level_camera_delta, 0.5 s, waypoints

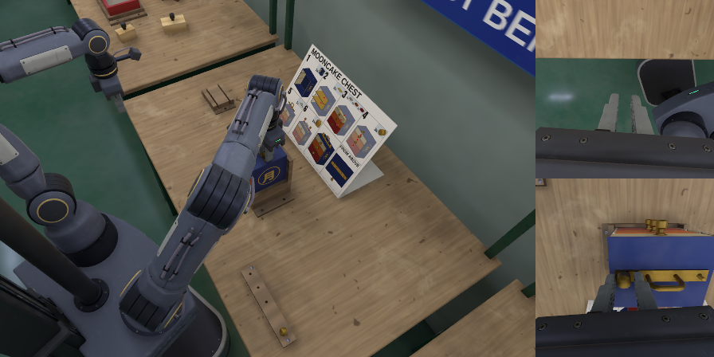R -3 806 648, 0 100 0, -57 0 82, 25. L -420 763 786, 0 100 0, 43 0 -90, 16. Base. Camera 1023, 0 82 57, 100 0 0

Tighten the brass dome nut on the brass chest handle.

R500499500500476500475 L500500500
